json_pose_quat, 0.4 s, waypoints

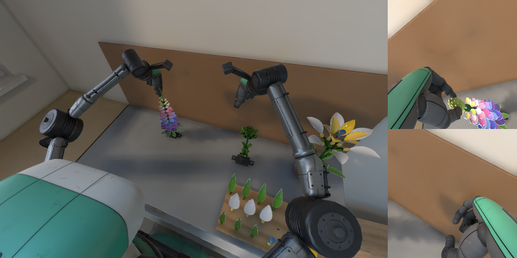R 654 -139 319, -4 31 -95, 99 14 0, 11, tips 17 28 106, 17 66 108, 6 43 74, -10 40 66, -21 39 59. L 640 190 300, -1 -1 -100, -94 -35 1, 7, tips 15 -31 124, 15 -62 125, 7 -45 63, -10 -43 56, -22 -42 51. Base. Camera 158 -228 761, 56 32 -76, 39 -91 -10
{"right": {"position": [0.654, -0.139, 0.319], "rotation": [0.117, -0.647, -0.746, -0.105], "gripper": 0.011, "thumb": [0.017, 0.028, 0.106], "index": [0.017, 0.066, 0.108], "middle": [0.006, 0.043, 0.074], "ring": [-0.010, 0.040, 0.066], "little": [-0.021, 0.039, 0.059]}, "left": {"position": [0.640, 0.190, 0.300], "rotation": [0.005, 0.821, -0.571, -0.001], "gripper": 0.007, "thumb": [0.015, -0.031, 0.124], "index": [0.015, -0.062, 0.125], "middle": [0.007, -0.045, 0.063], "ring": [-0.010, -0.043, 0.056], "little": [-0.022, -0.042, 0.051]}, "base": [0.000, 0.000, 0.000]}

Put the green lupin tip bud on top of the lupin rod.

{"right": {"gripper": 0.012, "ring": [-0.010, 0.040, 0.065]}, "left": {"position": [0.640, 0.189, 0.291], "gripper": 0.000, "thumb": [0.016, -0.045, 0.120], "index": [0.017, -0.049, 0.121], "little": [-0.021, -0.041, 0.051]}}
